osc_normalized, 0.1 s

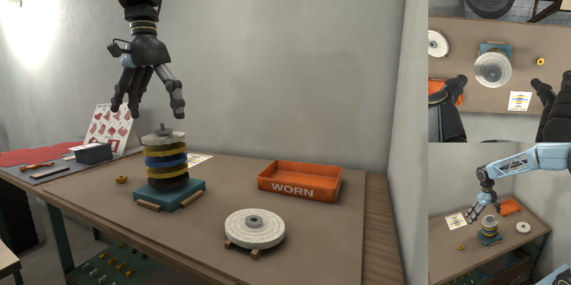R 631 129 242, 1 0 -100, 1 100 0, 137, tips 0 -82 175, 30 124 157, 0 79 178, -30 125 157. Base. Camera 230 -311 278, 81 54 -22, 54 -84 -7

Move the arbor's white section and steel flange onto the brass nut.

[-0.003, -0.021, -0.040, 0.000, 0.000, 0.000, -0.81, 0.000, 0.000, 0.000, 0.000, 0.000, 0.000, 0.000, 0.000, 0.000, 0.000, 0.000, 0.000, 0.000, 0.000, 0.000]
